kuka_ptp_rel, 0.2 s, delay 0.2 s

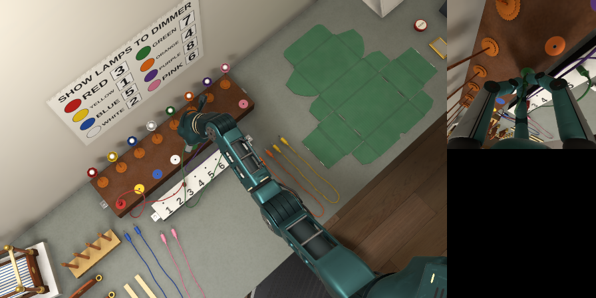R joints 32 44 52 22 -54 165, 631 -267 864, 16 14 -98, -94 33 -11, 4, tips 0 -5 151, 16 9 152, -6 3 151. Torso joints 675. Base. Camera 352 89 2211, 13 -27 -96, -91 -41 0

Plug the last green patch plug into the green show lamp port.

PTP_REL {A1 0.06, A2 0.03, A3 -0.38, A4 0.14, A5 0.30, A6 -0.23}
GRIP(29.5)
SET_thumb({thumb_x 0.0, thumb_y 5.5, thumb_z -4.9})
SET_index({index_x -5.7, index_y -2.9, index_z -6.9})
SET_middle({middle_x 5.9, middle_y -3.9, middle_z -7.9})
